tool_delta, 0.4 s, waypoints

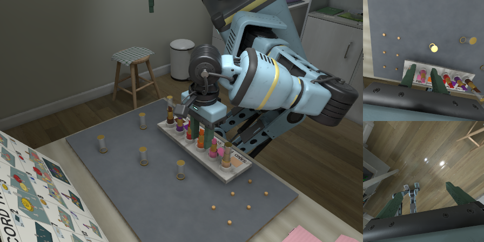R -145 369 1461, 0 100 0, -6 0 100, 110. L 53 468 565, 1 100 1, -62 -1 78, 38. Base. Camera 614, 0 59 81, 100 0 0

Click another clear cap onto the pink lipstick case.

R500500500 L547525562501501500500 B500500500
